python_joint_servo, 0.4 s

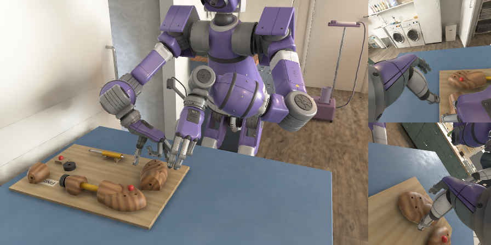R joints 73 24 -44 82 82 -86 -79, 516 -46 72, 19 9 -98, -42 91 0, 93, tips 15 -8 124, 23 97 127, 6 102 126, -10 40 66. L joints 78 28 -57 110 23 -96 94, 561 56 145, 17 -30 -94, -87 -50 0, 76, tips 15 -1 124, 24 -92 125, 7 -92 125, -10 -40 66. Torso joints 441. Base. Camera 1166 415 559, -80 -43 -41, -47 88 -1
right.servo_j([1.283, 0.421, -0.769, 1.429, 1.431, -1.505, -1.379])
right.gripper.move(0.093)
right.move_thumb(0.015, -0.008, 0.124)
right.move_index(0.023, 0.097, 0.127)
right.move_middle(0.006, 0.102, 0.126)
right.move_ring(-0.010, 0.040, 0.066)
left.servo_j([1.366, 0.483, -0.994, 1.923, 0.405, -1.672, 1.644])
left.gripper.move(0.076)
left.move_thumb(0.015, -0.001, 0.124)
left.move_index(0.024, -0.092, 0.125)
left.move_middle(0.007, -0.092, 0.125)
left.move_ring(-0.010, -0.040, 0.066)
torso.move(0.441)
base.move(0.000, 0.000, 0.000)

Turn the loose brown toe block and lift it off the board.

right.servo_j([1.237, 0.407, -0.783, 1.369, 1.404, -1.453, -1.453])
right.move_thumb(0.015, -0.008, 0.125)
right.move_index(0.023, 0.101, 0.125)
right.move_middle(0.006, 0.103, 0.126)
right.move_ring(-0.011, 0.040, 0.066)
left.move_thumb(0.015, -0.001, 0.125)
left.move_index(0.024, -0.092, 0.126)
left.move_ring(-0.010, -0.040, 0.067)
